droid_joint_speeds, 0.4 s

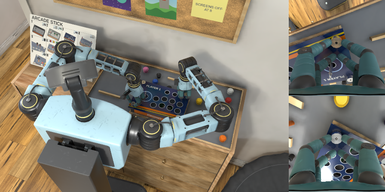R joints 88 64 -92 103 88 -86 -163, 473 -306 88, 0 0 -100, -93 -36 0, 18, tips 19 -18 131, 19 17 131, -19 9 129, -19 -9 129. L joints 98 3 -102 95 -83 78 156, 371 -79 89, 0 0 -100, 42 91 0, 18, tips 18 16 130, 19 -18 131, -19 -8 129, -19 9 129. Torso joints 801. Base. Camera -392 -354 1227, 57 17 -81, 26 -96 -1

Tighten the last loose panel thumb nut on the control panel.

[-0.01, -0.04, 0.02, -0.05, 0.00, -0.01, 0.67, 0.98, -0.002, 0.017, -0.011, 0.000, -0.026, -0.020, 0.000, -0.022, -0.014, 0.000, 0.022, -0.014, -0.02, -0.01, 0.02, 0.02, -0.04, 0.00, -0.60, 0.98, 0.000, -0.020, -0.009, 0.000, 0.026, -0.018, 0.000, 0.024, -0.016, 0.000, -0.024, -0.015, 0.000, 0.000, 0.000, 0.000]
